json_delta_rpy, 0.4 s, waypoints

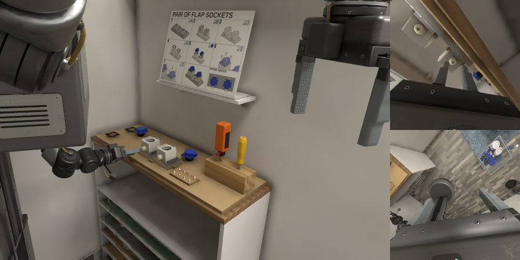R 441 -396 467, 0 0 -100, 0 -100 0, 110. L 281 425 57, 88 46 -14, -46 69 -56, 30. Base. Camera 163 -661 570, 32 88 -35, 95 -32 5

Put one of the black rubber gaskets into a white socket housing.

{"right": {"position": {"x": 0.1, "y": 0.3, "z": 0.1}}, "left": {"position": {"x": -31.6, "y": 4.0, "z": 7.3}, "rotation": {"roll": -32.4, "pitch": 8.4, "yaw": 6.7}}, "base": {"forward": 0.0, "left": 0.1, "turn_left": 0.0}}
